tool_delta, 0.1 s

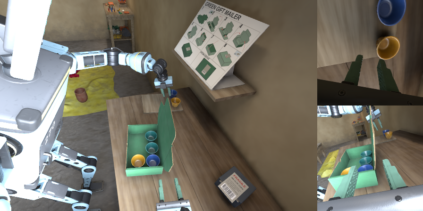R 76 615 220, -11 14 98, 99 0 11, 50. L 96 656 798, 29 95 -5, 95 -30 -10, 30. Base. Camera 1553, 4 69 72, 100 -6 0

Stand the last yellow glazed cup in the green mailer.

R500500500 L510516506499502497500
